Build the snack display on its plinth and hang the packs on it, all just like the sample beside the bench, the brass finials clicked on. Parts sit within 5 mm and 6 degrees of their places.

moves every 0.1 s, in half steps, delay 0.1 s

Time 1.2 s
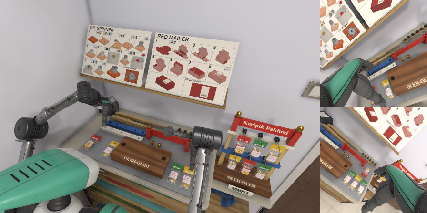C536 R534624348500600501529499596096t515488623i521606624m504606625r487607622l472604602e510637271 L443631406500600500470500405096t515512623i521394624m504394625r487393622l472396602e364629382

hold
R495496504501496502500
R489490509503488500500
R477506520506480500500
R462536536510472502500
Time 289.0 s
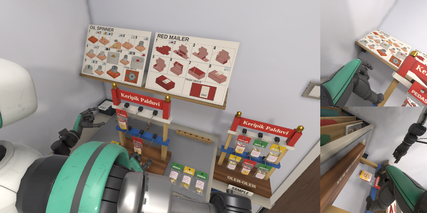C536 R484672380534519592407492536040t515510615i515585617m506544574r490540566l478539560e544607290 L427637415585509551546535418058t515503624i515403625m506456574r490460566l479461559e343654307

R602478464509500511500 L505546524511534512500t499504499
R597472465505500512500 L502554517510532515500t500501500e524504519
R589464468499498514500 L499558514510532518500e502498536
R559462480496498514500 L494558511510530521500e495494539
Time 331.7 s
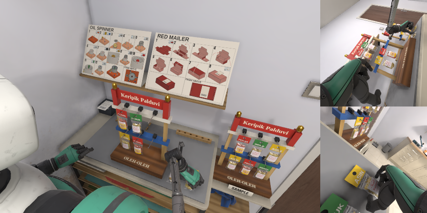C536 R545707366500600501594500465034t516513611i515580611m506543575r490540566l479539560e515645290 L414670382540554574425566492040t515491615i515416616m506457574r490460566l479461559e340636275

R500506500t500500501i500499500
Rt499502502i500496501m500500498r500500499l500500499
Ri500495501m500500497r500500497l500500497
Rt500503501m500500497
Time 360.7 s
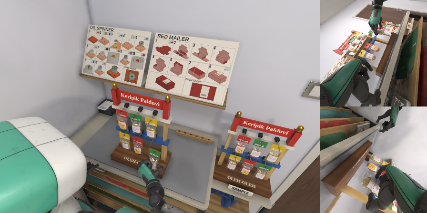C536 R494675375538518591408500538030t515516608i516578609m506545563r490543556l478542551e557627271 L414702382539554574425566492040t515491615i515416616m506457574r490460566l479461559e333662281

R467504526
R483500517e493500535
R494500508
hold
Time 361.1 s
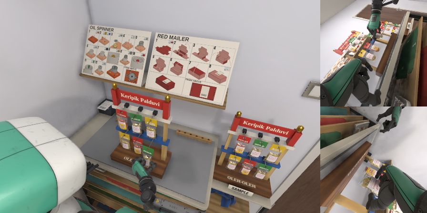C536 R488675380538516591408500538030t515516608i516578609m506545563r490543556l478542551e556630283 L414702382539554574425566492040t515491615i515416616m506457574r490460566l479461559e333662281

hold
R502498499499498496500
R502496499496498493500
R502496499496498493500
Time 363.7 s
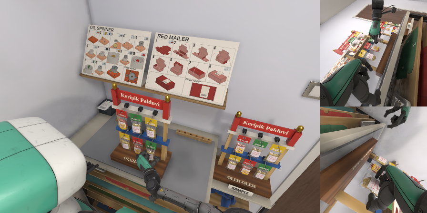C536 R492677389537517591407507537031t515516608i516578609m506545563r490543556l478542551e555628287 L414702382539554575425566492040t515491615i515416616m506457574r490460566l479461559e333662281

Rt500498504i500503504
Rt500497505i500504506m500500502r500499501l500499501
Rt500496505i500504505m500499506r500500503l500500503
Rm500498507r500499504l501498505
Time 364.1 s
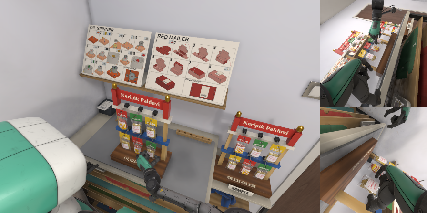C536 R492677389537517591407507537035t515513612i516581614m506544563r490543556l478542551e555628287 L414702382539554575425566492040t515491615i515416616m506457574r490460566l479461559e333662281

Rt500497502m500499507r500499503l500499503
Rm500500505r500497504l501498504
Ri499501500m500501504r500498504
Rr500499505l501499503
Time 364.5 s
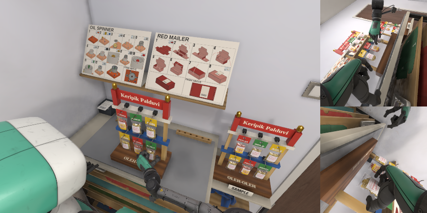C536 R492677389537517591407507537039t515510616i516584617m506543572r490541561l478540556e555628287 L414702382539554575425566492040t515491615i515416616m506457574r490460566l479461559e333662281

Rr500500502
Rr500500502l500500501
Rl500500501
hold
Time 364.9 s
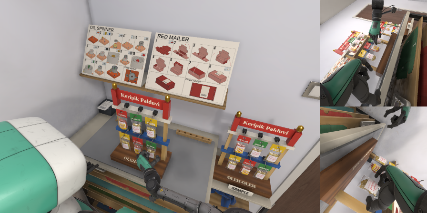C536 R492677389537517591407507537040t515509616i515585617m506544574r490540565l479539559e555628287 L414702382539554575425566492040t515491615i515416616m506457574r490460566l479461559e333662281

hold
hold
hold
hold
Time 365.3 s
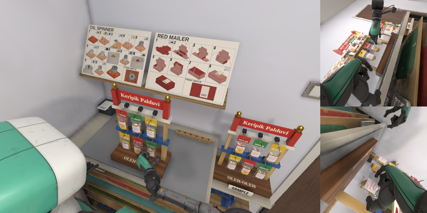C536 R492677389537517591407507537040t515509616i515585617m506544574r490540566l478539560e555628287 L414702382539554575425566492040t515491615i515416616m506457574r490460566l479461559e333662281

hold
hold
hold
hold
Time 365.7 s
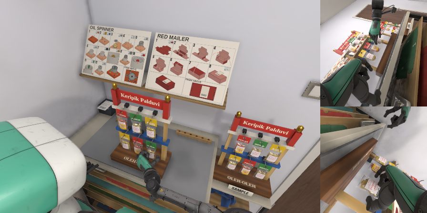C536 R492677389537517591407507537040t515509616i515585617m506544574r490540566l478539560e555628287 L414702382539554575425566492040t515491615i515416616m506457574r490460566l479461559e333662281

hold
hold
hold
hold
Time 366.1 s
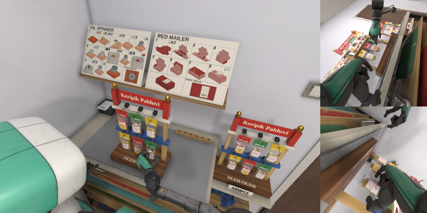C536 R492677389537517591407507537040t515509616i515585617m506544574r490540566l478539560e555628287 L414702382539554575425566492040t515491615i515416616m506457574r490460566l479461559e333662281

hold
hold
hold
hold
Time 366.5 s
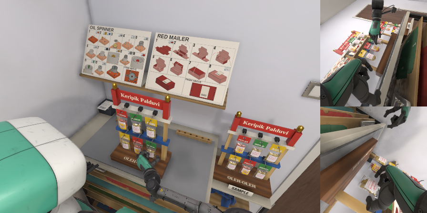C536 R492677389537517591407507537040t515509616i515585617m506544574r490540566l478539560e555628287 L414702382539554575425566492040t515491615i515416616m506457574r490460566l479461559e333662281

hold
hold
hold
hold
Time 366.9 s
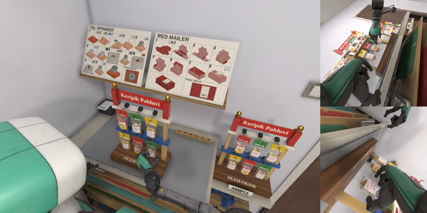C536 R492677389537517591407507537040t515509616i515585617m506544574r490540566l478539560e555628287 L414702382539554575425566492040t515491615i515416616m506457574r490460566l479461559e333662281

hold
hold
hold
hold
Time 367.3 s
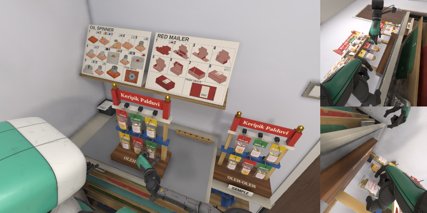C536 R492677389537517591407507537040t515509616i515585617m506544574r490540566l478539560e555628287 L414702382539554575425566492040t515491615i515416616m506457574r490460566l479461559e333662281

hold
hold
hold
hold
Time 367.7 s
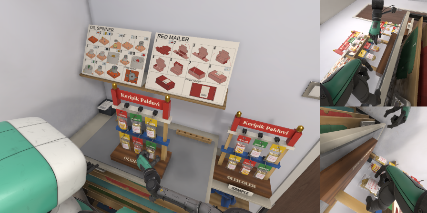C536 R492677389537517591407507537040t515509616i515585617m506544574r490540566l478539560e555628287 L414702382539554575425566492040t515491615i515416616m506457574r490460566l479461559e333662281

hold
hold
R491496481e502494496
R483490462t500502497i500497496
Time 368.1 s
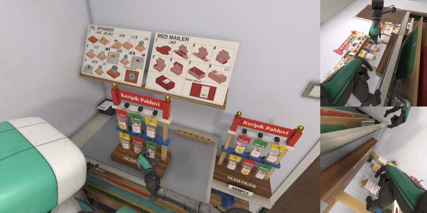C536 R492677389537517591407507537040t515509616i515585617m506544574r490540566l478539560e555628287 L414702382539554575425566492040t515491615i515416616m506457574r490460566l479461559e333662281

R478484453t501508491i501491491
R467482457498504501500t501506496i501497499
R440482486494510502500t500504499i501497500m500500499r500500499l501500499
R414484517490514504500t500501497i501498497m500500501r500501500l501500500e460510615
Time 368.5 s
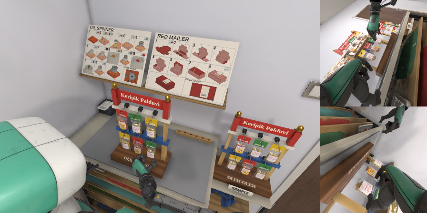C536 R487674380538518591408506538031t516515609i515578611m506544574r490540566l478539560e556628285 L414702381539554575425566492040t515491615i515416616m506457574r490460566l479461559e333662281

R404474530488514505500t500502496i500498494e446500630
R409458532488512508500i500499496m500500501r500500501
R425434523488508511500t500502499i499501500
R446414518489502512500t500503499i500497499m500500499r500500499l500500499
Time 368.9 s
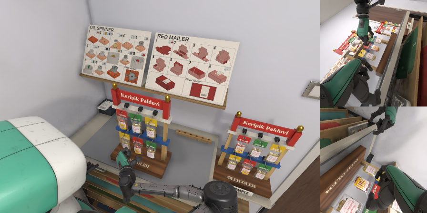C536 R468669385546527585411506546028t516517607i516577608m506544575r490540566l479539560e545629309 L414702382539554574425566492040t515491615i515416616m506457574r490460566l479461559e333662281

R469400514492496512500t500501500i500497500r500500499l500501500e492444518
R488396511494494511500t501502500i501497499e507436496
R505394506497492508500t501500500i500499500r500500501l500500501e516436476
R518394503498492507500e525438459
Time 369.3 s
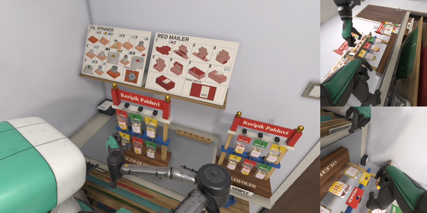C536 R460649388543536583411501545025t516519606i516574608m506544574r490540565l479539559e542618315 L414702382539554575425566492040t515491615i515416616m506457574r490460566l479461559e333662281

R531400496498492504500
R539410493501492502500
R539432495502494499500
R533460498500496497500
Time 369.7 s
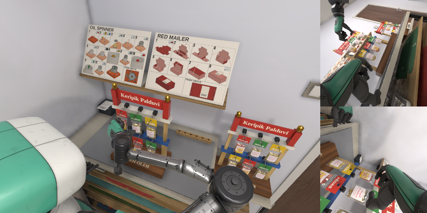C536 R466627387536537585408499540024t517520606i516574607m506544574r490540566l479539560e548607304 L414702382540554575425566492040t515491615i515416616m506457574r490460566l479461559e333662281

R520482501
hold
hold
R500500500
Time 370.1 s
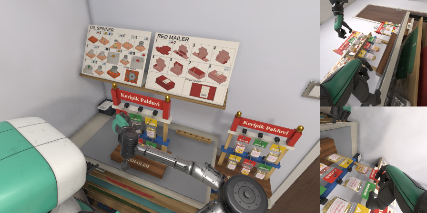C536 R470622387535537586407500538024t517519606i516574607m506544574r490540566l479539560e551605298 L414702382539554575425566492040t515491615i515416616m506457574r490460566l479461559e333662281

R501500502
R505498512
R511498525
R515498535
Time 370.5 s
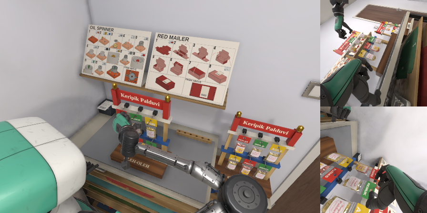C536 R471621389535537586407500538024t517519606i516574607m506544574r490540566l479539560e551605299 L414702381539554575425566492040t515491615i515416616m506457574r490460566l479461559e333662281

R516496537
R514498531
R511502525
R507502517e496492501
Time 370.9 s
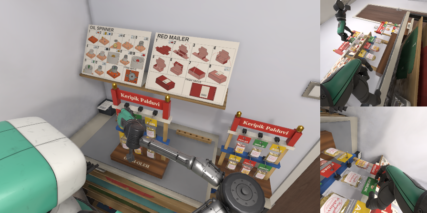C536 R474621396535537586407500538024t517519606i516574607m506544574r490540566l479539560e550605300 L414702382539554574425566492040t515491615i515416616m506457574r490460566l479461559e333662281

R504502510e498494501
R501500504
hold
hold
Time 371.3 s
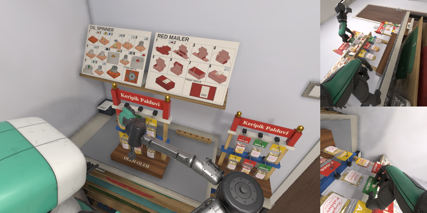C536 R475622398535537586407500538024t517519606i516574607m506544574r490540566l479539560e550605300 L414702382539554575425566492040t515491615i515416616m506457574r490460566l479461559e333662281

hold
hold
R498498494
R495494488
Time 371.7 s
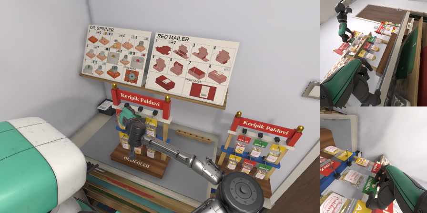C536 R475622398535537586407500538024t517519606i516574607m506544574r490540566l479539560e550605300 L414702382539554574425566492040t515491615i515416616m506457574r490460566l479461559e333662281

R494492484
R495494486
R498496491
hold
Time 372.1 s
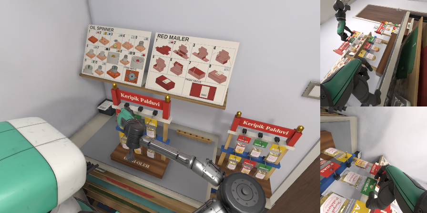C536 R474620395535537586407500538024t517519606i516574607m506544574r490540566l479539560e550604300 L414702382539554575425566492040t515491615i515416616m506457574r490460566l479461559e333662281

hold
hold
R494494487
R486486469
R482480455
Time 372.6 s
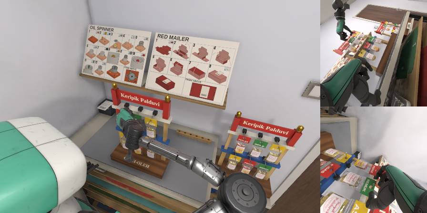C536 R473620393535537586407500538024t517519606i516574607m506544574r490540566l479539560e550604299 L414702382539554574425566492040t515491615i515416616m506457574r490460566l479461559e333662281

R478476448t499497501i499503500
R478470445t498491507i498509507
R478468448t499488513i499514515
R482472458t499489515i499512515
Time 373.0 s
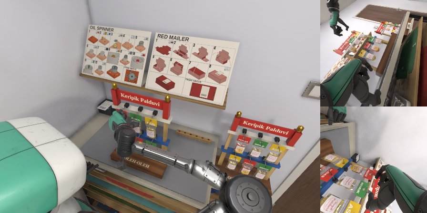C536 R468614382535537586407500538033t515514611i515580612m506544574r490540566l479539560e550601297 L414702382540554575425566492040t515491615i515416616m506457574r490460566l479461559e333662281

R486480469e495478494
R494490484
R499496496t500499501
Rt500499500
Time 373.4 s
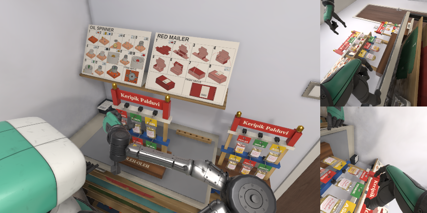C536 R466610376535537586407500538046t515505623i515590624m506544574r490540566l479539560e550596295 L414702382539554575425566492040t515491615i515416616m506457574r490460566l479461559e333662281

hold
hold
hold
hold
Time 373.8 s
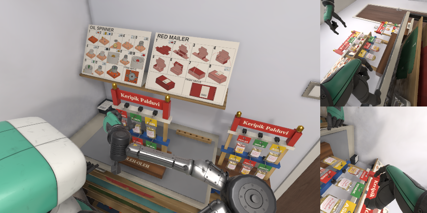C536 R466610376535537586407500538047t515504623i515590624m506544574r490540566l479539560e550597295 L414702382539554575425566492040t515491615i515416616m506457574r490460566l479461559e333662281

hold
hold
hold
hold
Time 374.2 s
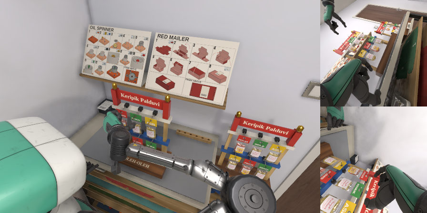C536 R466610376535537586407500538047t515504623i515590624m506544574r490540566l479539560e550597295 L414702382539554574425566492040t515491615i515416616m506457574r490460566l479461559e333662281

hold
hold
hold
hold
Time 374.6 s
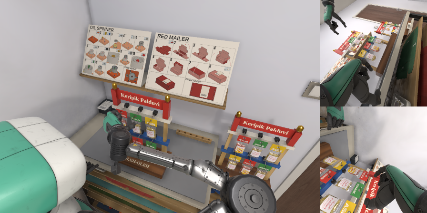C536 R466610376535537586407500538047t515504623i515590624m506544574r490540566l479539560e550597295 L414702382539554574425566492040t515491615i515416616m506457574r490460566l479461559e333662281

done
